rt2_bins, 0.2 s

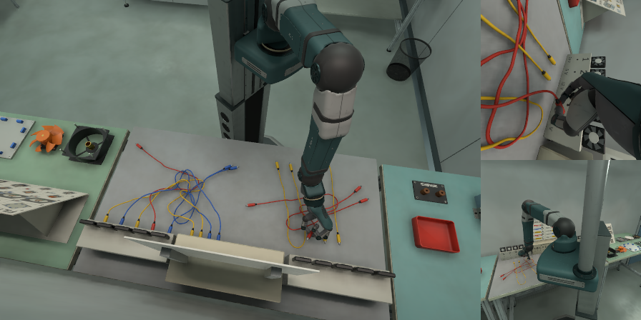R 545 -315 53, 9 -63 -77, 98 18 -4, 1, tips 18 34 107, 19 56 108, 7 45 63. Base. Camera 490 -578 943, -33 30 -90, 70 72 -1

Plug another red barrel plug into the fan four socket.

0 158 140 125 123 137 148 255 128 131 126 128 126 126 128 128 128 128 128 128
